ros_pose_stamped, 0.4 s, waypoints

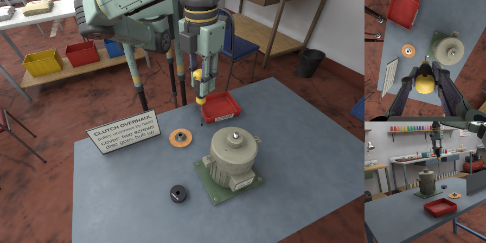R 722 22 352, 1 -1 -100, 93 38 1, 31. Base. Camera 1074 -124 628, -66 16 -74, 32 95 -8
pose: {position: {x: 0.7218, y: 0.0222, z: 0.3518}, orientation: {x: 0.557, y: 0.830, z: 0.001, w: 0.006}}
gripper: {position: 0.0308}
base: {forward: 0.0000, left: 0.0000, turn_left: 0.000}

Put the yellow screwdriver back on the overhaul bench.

pose: {position: {x: 0.6831, y: -0.0865, z: 0.3107}, orientation: {x: 0.811, y: 0.586, z: 0.000, w: 0.003}}
gripper: {position: 0.0216}
base: {forward: -0.0003, left: -0.0004, turn_left: 0.000}
